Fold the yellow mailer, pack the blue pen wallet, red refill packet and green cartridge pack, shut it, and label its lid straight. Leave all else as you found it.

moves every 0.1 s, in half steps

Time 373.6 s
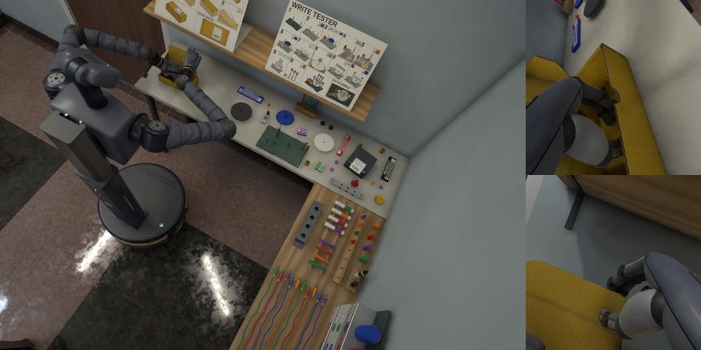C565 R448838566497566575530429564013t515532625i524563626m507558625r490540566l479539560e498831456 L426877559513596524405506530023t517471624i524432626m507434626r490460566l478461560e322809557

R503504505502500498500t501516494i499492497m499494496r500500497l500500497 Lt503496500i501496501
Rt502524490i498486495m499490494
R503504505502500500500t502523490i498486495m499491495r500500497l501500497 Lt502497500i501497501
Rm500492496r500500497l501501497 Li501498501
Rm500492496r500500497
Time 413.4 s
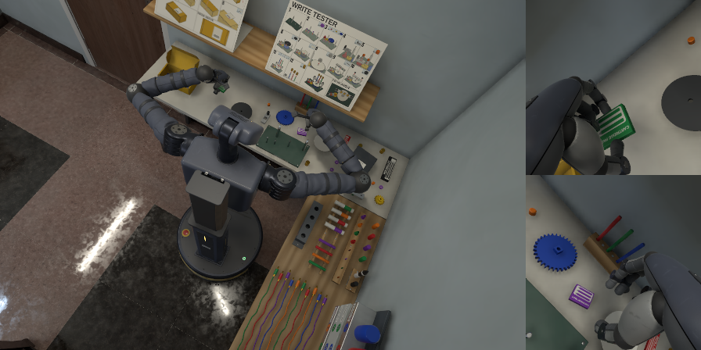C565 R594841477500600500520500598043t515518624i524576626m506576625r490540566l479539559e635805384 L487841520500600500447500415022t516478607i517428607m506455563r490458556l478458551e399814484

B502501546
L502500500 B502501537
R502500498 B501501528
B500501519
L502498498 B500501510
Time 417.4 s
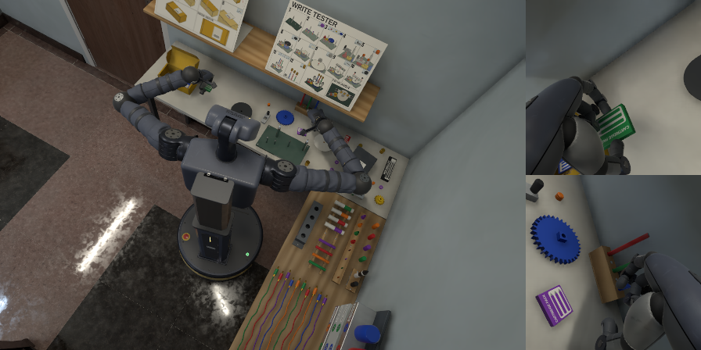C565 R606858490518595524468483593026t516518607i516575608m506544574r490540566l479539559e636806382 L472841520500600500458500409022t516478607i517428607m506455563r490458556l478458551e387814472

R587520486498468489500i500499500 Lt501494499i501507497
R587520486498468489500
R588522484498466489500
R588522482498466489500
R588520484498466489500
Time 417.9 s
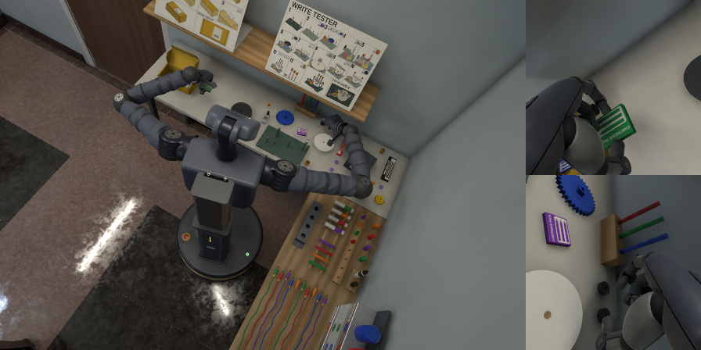C565 R634865486519594528438489578023t516520606i516573608m506544574r490540566l479539559e636805378 L472841520500600500458500409022t517478607i517428607m506455563r490458556l478458551e387814472

R588520484498464489500
R588522484498464489500
R588522484498466489500e499514542
R575518486498472489500
R556512491497480491500
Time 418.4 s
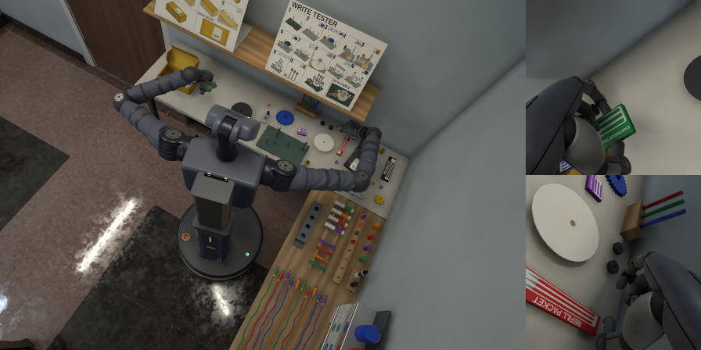C565 R657871482518593532416497555023t516520606i516573608m506544574r490540566l479539559e636809387 L472841520500600500458500409022t517478607i517428607m506455563r490458556l478458551e387814472

R531508495497490493500
R511502498
hold
R500500498500500500500
hold
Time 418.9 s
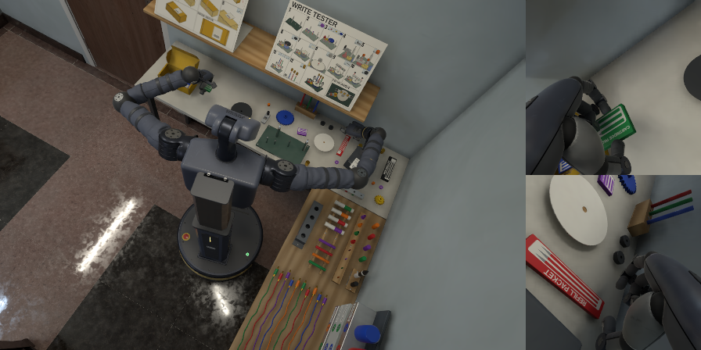C565 R661872481519593532414500551023t516520606i516573608m506544574r490540566l479539559e635810390 L472841519500600500458500409022t517478607i517428607m506455563r490458556l478458551e387814472

hold
R498518500
R496534499
R496538497
R498532500
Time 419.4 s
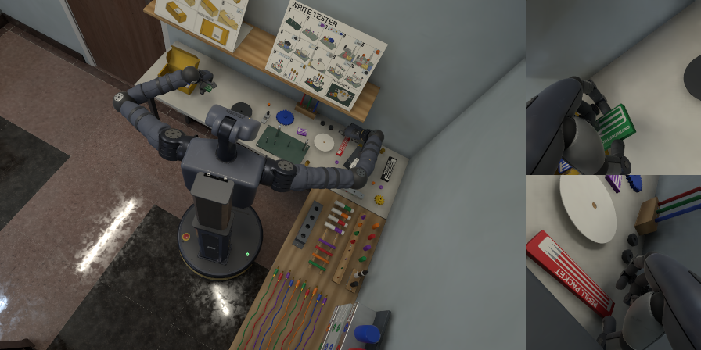C565 R661878480519593532414500551023t516520606i516573608m506544574r490540566l479539559e635812391 L472841520500600500458500409022t517478607i517428607m506455563r490458556l478458551e387814472

R498528500
R498524500
R500512500500502500500
Lt499493498i501507498
Ri500501500
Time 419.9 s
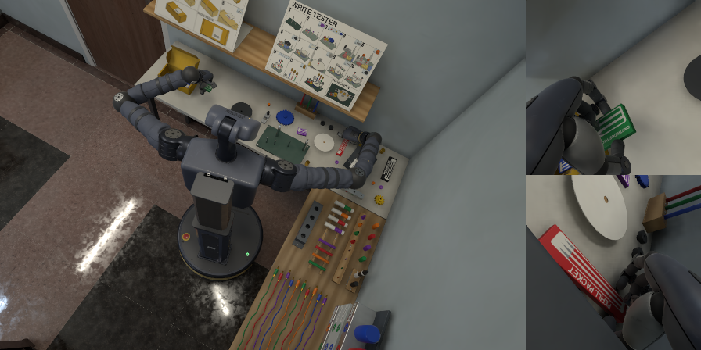C565 R660882481519593532414500552023t516520606i517573607m506544574r490540566l479539559e635814392 L471841520500600500458500409022t517478607i517428607m506455563r490458556l478458551e387814472

Rt500502500i500498500
Rt500501500
Rt501503499i501495499m500500497r500500498l500501498
Rt501506498i501492498r500500497l501500497
Rt501504499i501495499m500500497l501500497
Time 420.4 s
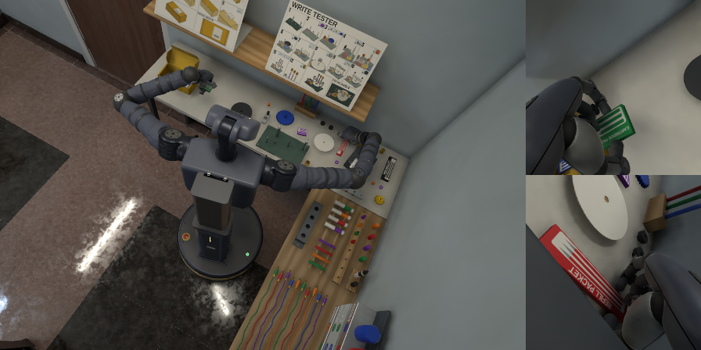C565 R661882481519593532414500552017t517524606i517568606m506544572r490540564l479539558e635814392 L472841520500600500458500409022t516478607i517428607m506455563r490458556l478458551e387814472

R500502500t500505499i500495499m500500497r500500497l501500497
Ri500497500m500500497r500500497
Rt500504500i500496500m500500497l500500498
Rt501505499i501495499m500500497r499500497l500500498
Rt501506499m500500497l500500498
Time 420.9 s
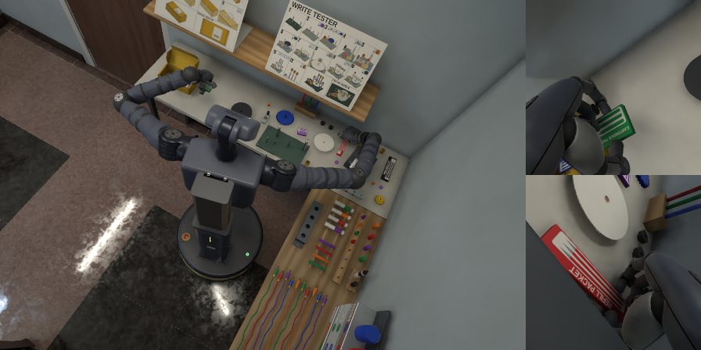C565 R661882480519593532414500552013t517527606i518566606m506544568r491540560l479539554e635814392 L471841520500600500458500409022t516478607i517428607m506455563r490458556l478458551e387814472

Ri501494498m500500497r500501497l500501498
R500502500m500500497
Rm500501498l500501499
R500500500m500501498r499501499l500501499
R500488500
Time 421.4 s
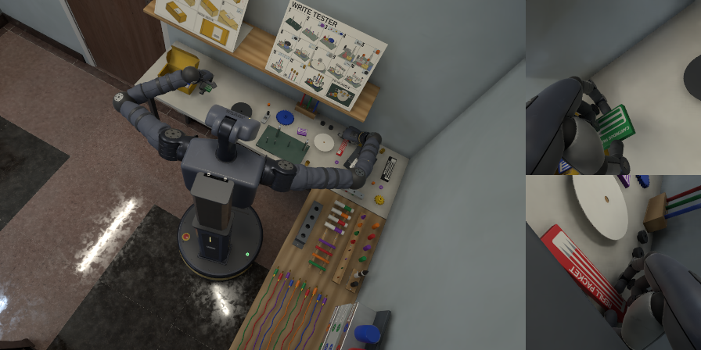C565 R661882480519593532414500551013t517527606i518566607m506545563r490541557l478541551e635814392 L472841520500600500458500409022t516478607i517428607m506455563r490458556l478458551e387814472

R500476500t501504498i501495498r500501499l500501499
R498466500t500502499i500497500r500502499
R494462499502502500500t499501499i500498500m500500501r500501500l500500501
R483456493508506499500m500500502r500500501
R468448482514514500500m500500503r500499502l501499502
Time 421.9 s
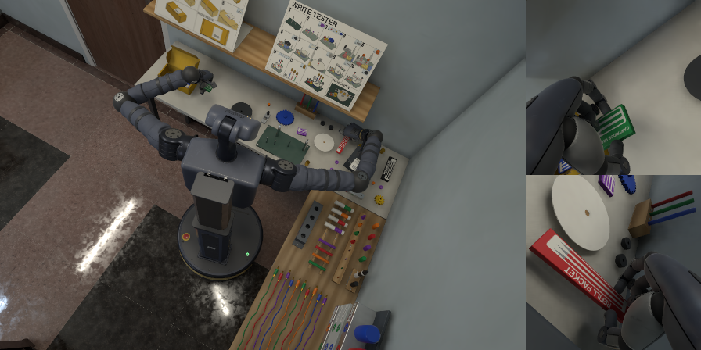C565 R658872480521591535416498555013t517527606i517566608m506545564r490542557l478541552e636810386 L472841520500600500458500409022t516478607i517428607m506455563r490458556l478458551e387814472

R451436476520520501500
R440424472524524502500
R436420471526524502500t500501499
R436424473524524502500t500502499i501496498
R433430476522526504500m500500499r500501499l500501499e476458427
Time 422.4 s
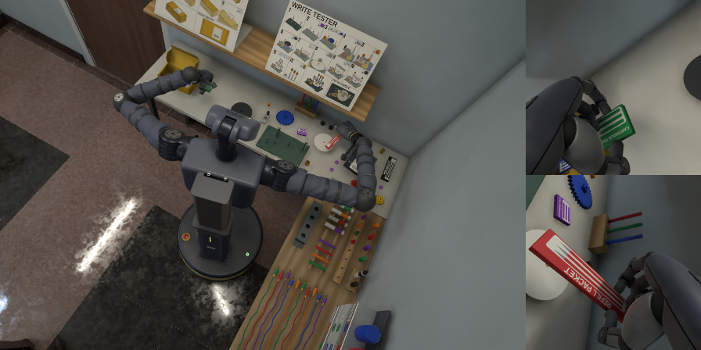C565 R644853473529583547429485569013t517527606i517566607m506545566r490542558l479541553e633795361 L472841519500600500458500409022t516478607i517428607m506455563r490458556l478458551e387814472

R430436484517526507500m500500498r500501498
R438454496509522510500t500501499i500497499m500500499r500500499
R451476504502518511500t500502499
R458486509498516510500t500501499e498462510
R455488513496516511500l500500501e503472521 Lt502493498
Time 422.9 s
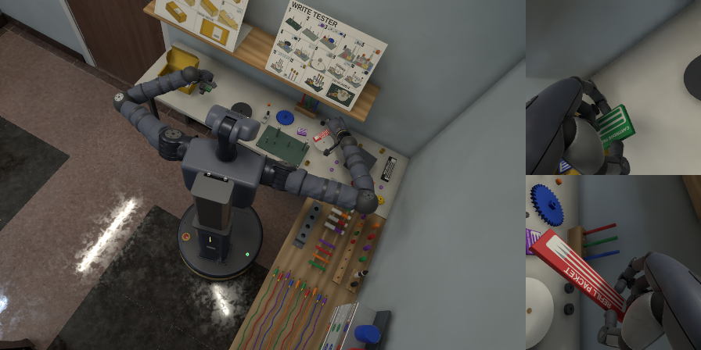C565 R628842472533583546447476581013t517527606i517566607m506545564r490542557l478541552e629785355 L472841520500600500458500409022t516478607i517428607m506455563r490458556l478458551e387814472

R446492517493516515500m500499501r500500501e510508526
R443496523491520519500e516536525
R443498527488524520500l501499501
R438498530486524522500
R434496529486524522500
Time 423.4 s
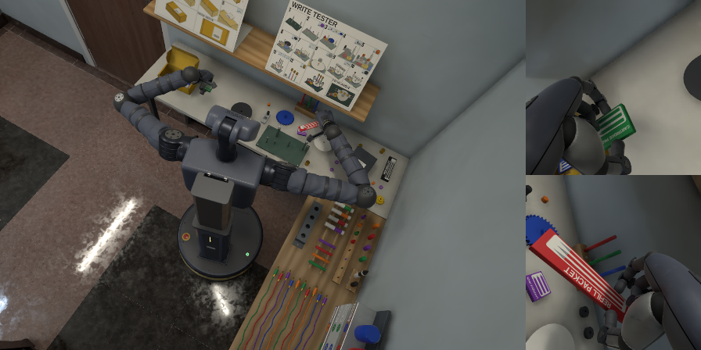C565 R611841478524592531469477592013t517527606i517566607m506544565r490542558l479541553e634795364 L472841520500600500458500409022t517478607i517428607m506455563r490458556l478458551e387815472

R433498527486526522500e516574576
R432498529486526522500
R434498529486524522500
R434500527486524522500
R434498527486524520500
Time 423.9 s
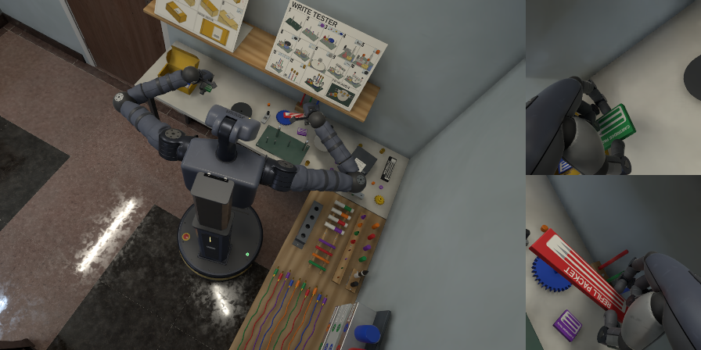C565 R592841486509598515496486599013t517527606i517566607m506544565r490542558l479541553e635815388 L472841520500600500458500409022t517478607i517428607m506455563r490458556l478458551e387814472

R439500524487522518500
R450500522489518516500
R469500513492512511500
hold
Lt499493498
